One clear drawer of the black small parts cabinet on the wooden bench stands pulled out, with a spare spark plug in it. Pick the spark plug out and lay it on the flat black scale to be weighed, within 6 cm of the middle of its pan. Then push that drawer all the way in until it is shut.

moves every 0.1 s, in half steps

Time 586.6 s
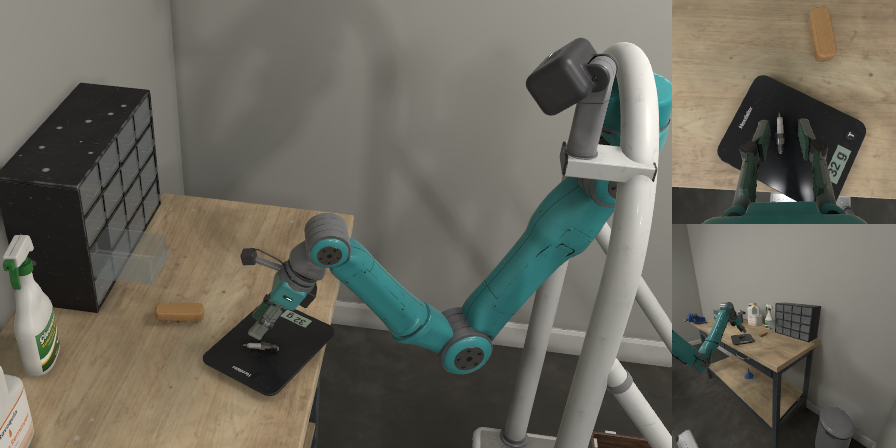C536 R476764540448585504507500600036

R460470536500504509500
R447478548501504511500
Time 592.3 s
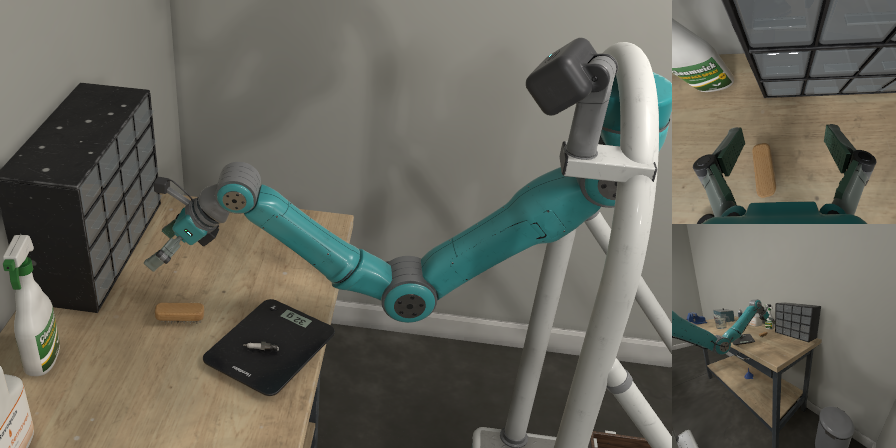C536 R425751573430571510514500599096

done
